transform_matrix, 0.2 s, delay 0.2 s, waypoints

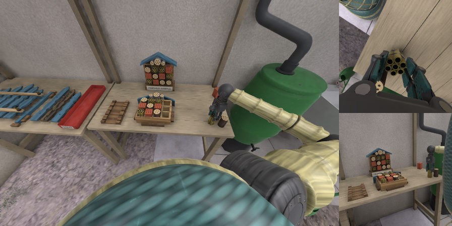R 447 -560 88, 0 0 -100, 97 -22 0, 46. Head -26 49. Camera 120 -35 736, 58 -28 -76, -44 -90 0
matrix: 0.223 0.975 -0.001 0.447 0.975 -0.223 -0.001 -0.560 -0.001 -0.001 -1.000 0.088; gripper: 0.046
head: -0.455 0.863

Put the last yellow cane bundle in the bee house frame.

matrix: 0.222 0.975 0.004 0.478 0.975 -0.222 -0.003 -0.520 -0.002 0.004 -1.000 0.108; gripper: 0.041
head: -0.453 0.863
